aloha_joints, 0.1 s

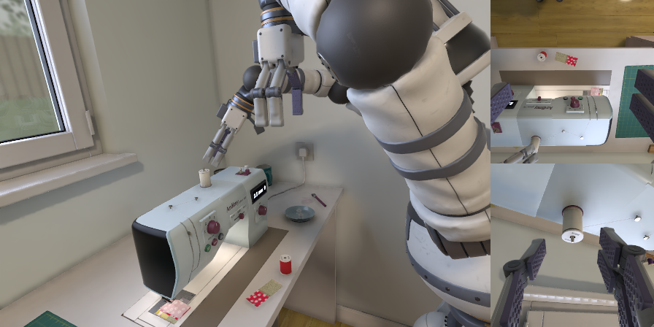R joints 137 3 74 60 -71 -66 30, 556 51 307, 51 25 -83, -45 89 0, 58. L joints 168 36 72 87 -39 -115 54, 285 192 422, 0 0 -100, 0 100 0, 120. Torso joints 422. Camera 100 650 489, 49 -82 -28, -87 -49 -9
[2.939, 0.633, 1.253, 1.515, -0.673, -2.003, 0.937, 1.00, 2.391, 0.054, 1.298, 1.049, -1.242, -1.152, 0.529, 0.48, 0.422]

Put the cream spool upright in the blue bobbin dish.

[2.939, 0.633, 1.252, 1.514, -0.673, -2.003, 0.936, 1.00, 2.359, 0.031, 1.283, 1.016, -1.252, -1.125, 0.519, 0.40, 0.422]
